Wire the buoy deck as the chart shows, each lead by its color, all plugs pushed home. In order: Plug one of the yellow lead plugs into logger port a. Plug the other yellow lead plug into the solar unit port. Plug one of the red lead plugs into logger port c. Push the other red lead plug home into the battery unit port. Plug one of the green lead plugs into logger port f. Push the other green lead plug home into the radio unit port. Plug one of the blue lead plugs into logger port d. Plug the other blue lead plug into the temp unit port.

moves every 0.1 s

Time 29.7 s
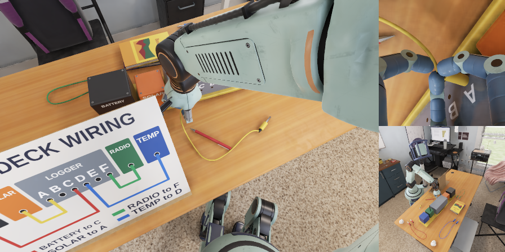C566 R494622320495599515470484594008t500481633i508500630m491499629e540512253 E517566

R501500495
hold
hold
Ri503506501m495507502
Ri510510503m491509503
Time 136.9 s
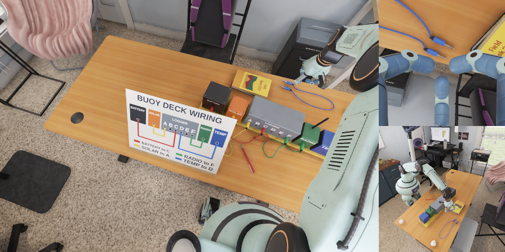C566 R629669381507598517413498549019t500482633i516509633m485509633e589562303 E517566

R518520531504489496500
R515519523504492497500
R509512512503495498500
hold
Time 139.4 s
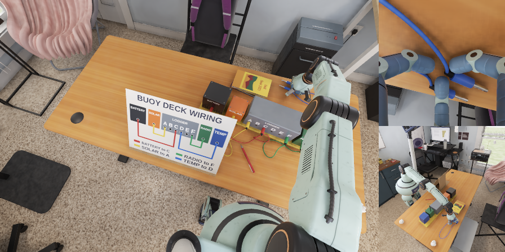C566 R639705390508597522411497546019t500482633i516509633m485509633e594613306 E517566

hold
hold
R499500501
R498500501
hold
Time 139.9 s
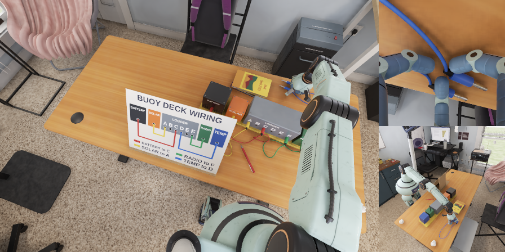C566 R639705390508597522411497546019t500482633i516509633m485509633e594613306 E517566

hold
hold
Ri492495502m508495502
Ri487492490m513493490
Ri486492489m514492489
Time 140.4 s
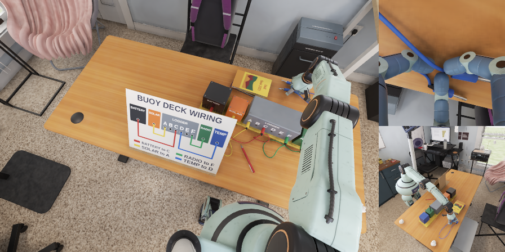C566 R639705390508597522411497546009t500482633i510503631m491504631e594613306 E517566

Ri486493488m514493488
Ri485497488m514496488
Ri484500487m515498487
Ri482503487m516500487
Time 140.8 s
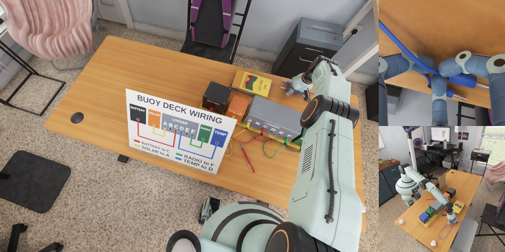C566 R639705390508597522411497546008t500482633i509500628m491501628e594613306 E517566

Rm516500488
Ri483502488
hold
hold
R500492500
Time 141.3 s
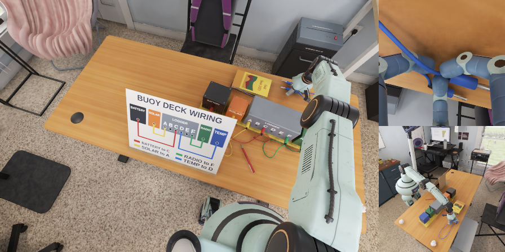C566 R639705390508597522411497546008t500482633i509502628m491503628e594613306 E517566

R500482500500501501500
R501471500501504503500
R502465499501507505500
R503456499502510506500
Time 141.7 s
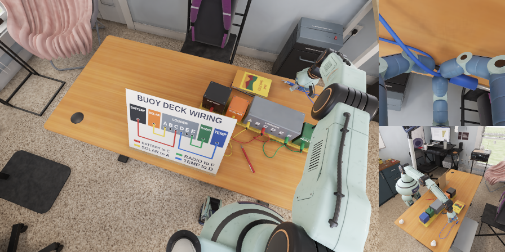C566 R639694390505597523415493551008t500482633i508502628m491503628e595599307 E517566

R504449499502512507500
R504445498503513508500
R504444498503513508500
R504443498504513508500
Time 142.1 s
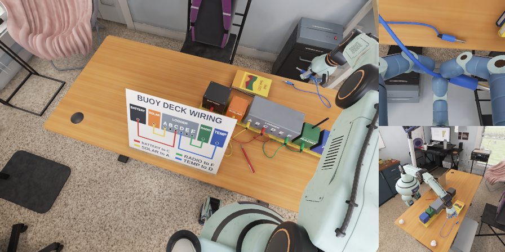C566 R641671390500596527427482566008t500482633i508502628m491503628e597580304 E517566

R504445498504512508500
R504445498504512507500
R504445499505513507500
R504444499506514507500
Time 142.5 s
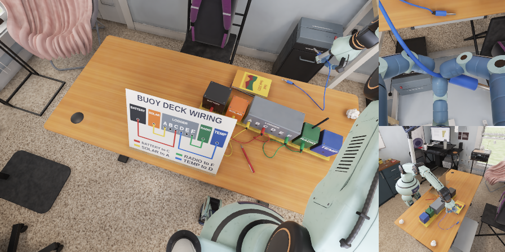C566 R642647389496594534444469577008t500482633i508502628m491503628e597564299 E517566

R504445498506513506500
R504445498506513506500
R504445498506513506500
R504445498507513505500
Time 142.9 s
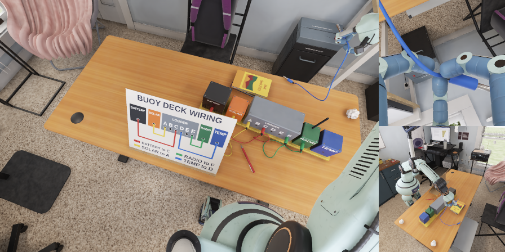C566 R644625389496590543461459582008t500482633i508502628m491503628e596550292 E517566

R503445498507513505500
R503445499507514504500
R503445499508514504500
R503446498508513503500
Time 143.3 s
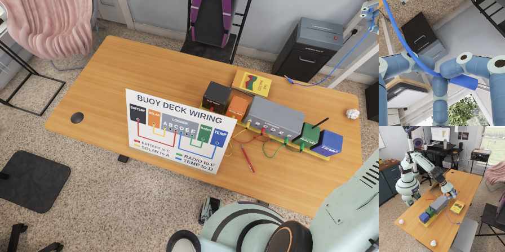C566 R646598389501584555484446583008t500482633i508502628m491503628e592539285 E517566

R504445498508514503500
R504445498509514502500
R503445499509514502500
R502445499509514501500
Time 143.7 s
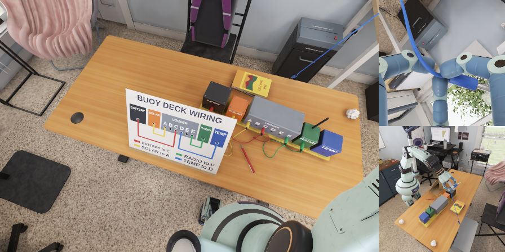C566 R647576388510577563501437577008t500482633i508502628m491503628e588530279 E517566

R503446499508515501500
R503445498508515500500
R503447498509515500500
R502448499509515499500
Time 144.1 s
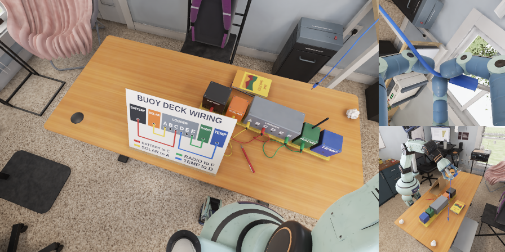C566 R649549388526568569520426565008t500482633i508502628m491503628e583525275 E517566

R502451499509514498500
R502457500508513498500
R502466499507512499500
R501481500504507499500
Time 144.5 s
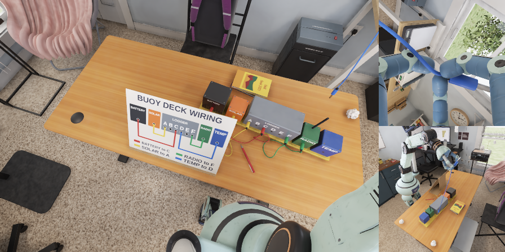C566 R651530388541559570530419551008t500482633i508502628m491503628e580523275 E517566

hold
hold
hold
hold
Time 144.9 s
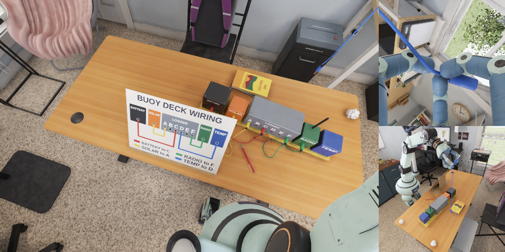C566 R651529388542558570530418549008t500482633i508502628m491503628e580523275 E517566

hold
hold
hold
hold
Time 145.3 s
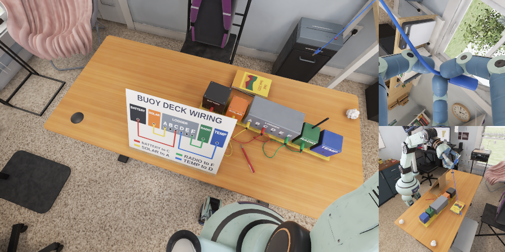C566 R651529388542558570530418549008t500482633i508502628m491503628e580523275 E517566

hold
hold
hold
hold
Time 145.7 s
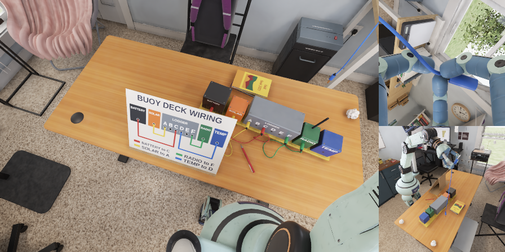C566 R651529388542558570530418549008t500482633i508502628m491503628e580523275 E517566

hold
hold
hold
hold
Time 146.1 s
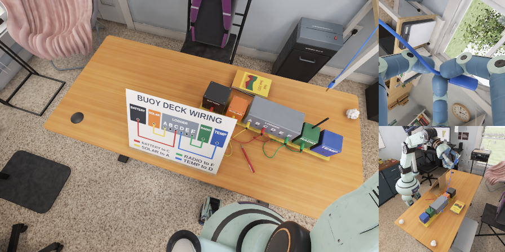C566 R651529388542558570530418549008t500482633i508502628m491503628e580523275 E517566

hold
hold
hold
hold
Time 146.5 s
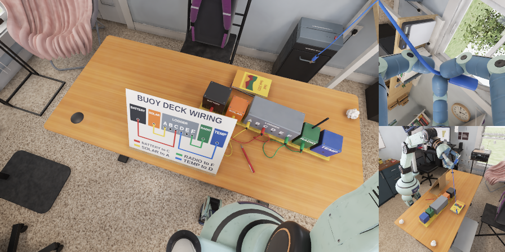C566 R651529388542558570530418549008t500482633i508502628m491503628e580523275 E517566

hold
hold
hold
hold
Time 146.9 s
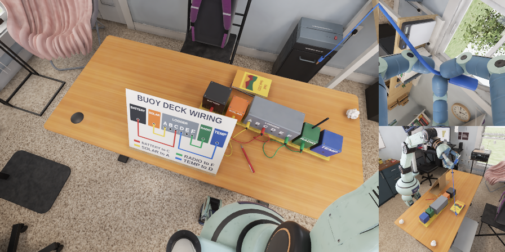C566 R651529388542558570530418549008t500482633i508502628m491503628e580523275 E517566

hold
hold
hold
hold
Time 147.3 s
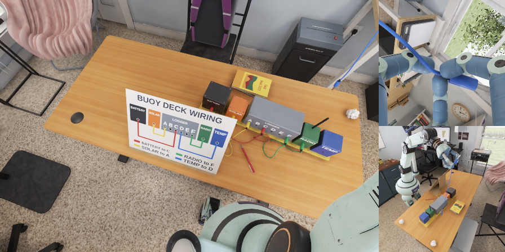C566 R651529388542558570530418549008t500482633i508502628m491503628e580523275 E517566

hold
hold
hold
hold
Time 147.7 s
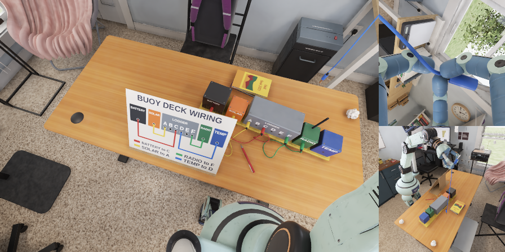C566 R651529388542558570530418549008t500482633i508502628m491503628e580523275 E517566

hold
hold
hold
hold
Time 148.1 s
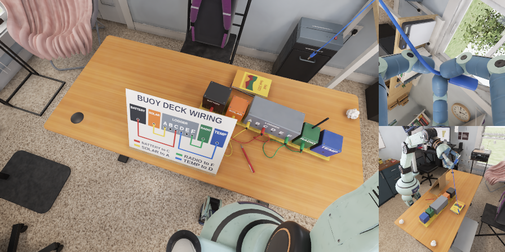C566 R651529388542558570530418549008t500482633i508502628m491503628e580523275 E517566

hold
hold
hold
hold
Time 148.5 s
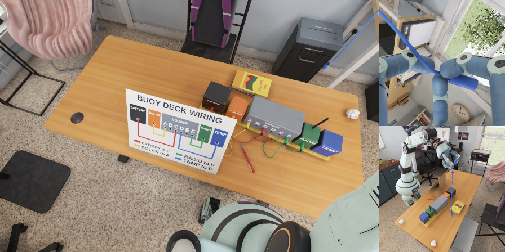C566 R651529388542558570530418549008t500482633i508502628m491503628e580523275 E517566

hold
hold
hold
hold
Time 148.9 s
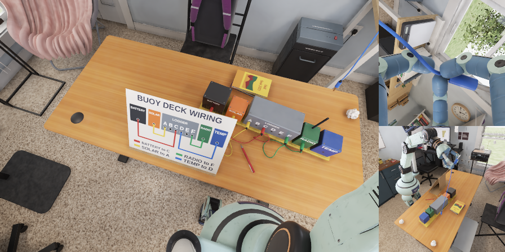C566 R651529388542558570530418549008t500482633i508502628m491503628e580523275 E517566

R502498486497503502500
R504496470494506504500
R505494458493507505500
R505494453492507505500
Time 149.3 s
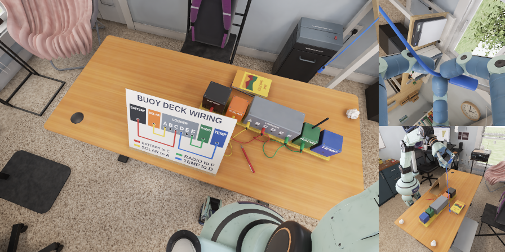C566 R652528376544564563537423552008t500482633i508502628m491503628e579519270 E517566

R506494449491507506500
R507494447491508507500
R508494446491508507500
R507494446491508507500
